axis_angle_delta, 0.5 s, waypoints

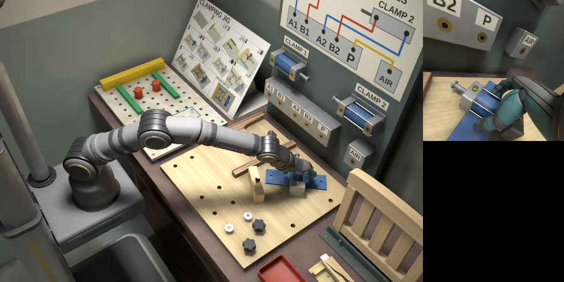R 609 -321 62, 23 25 -94, 73 -69 0, 58, tips 12 4 105, 18 74 106, 3 74 106. Base. Camera -101 -872 1078, 40 58 -71, 82 -57 0

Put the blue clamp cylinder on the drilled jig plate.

position: 0.0 0.0 -0.6; rotation: -0.14 -0.86 -0.49 0.1; gripper: 5.1; thumb: 0.0 0.5 0.0; index: 0.0 -0.3 0.0; middle: 0.0 -0.5 0.0
base: 0.0 0.0 0.0
